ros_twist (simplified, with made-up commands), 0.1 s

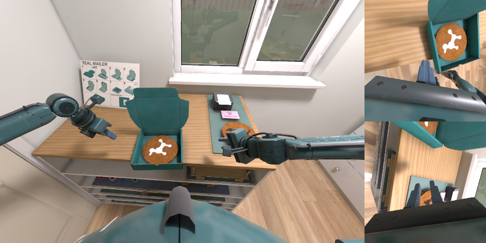R 445 -176 983, 64 30 -71, 62 35 71, 24. L 479 285 996, 21 -29 -93, -44 -88 18, 0. Base. Camera 112 -1 1421, 73 -1 -68, -1 -100 0

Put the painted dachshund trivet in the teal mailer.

right_twist: {linear: {x: -0.001, y: -0.221, z: -0.011}, angular: {x: 0.15, y: -0.27, z: -0.25}}
right_gripper: {position: 0.024}
left_twist: {linear: {x: 0.000, y: 0.000, z: 0.000}, angular: {x: 0.00, y: 0.00, z: 0.00}}
left_gripper: {position: 0.000}
cmd_vel: {linear: {x: 0.000, y: 0.000}, angular: {z: 0.00}}
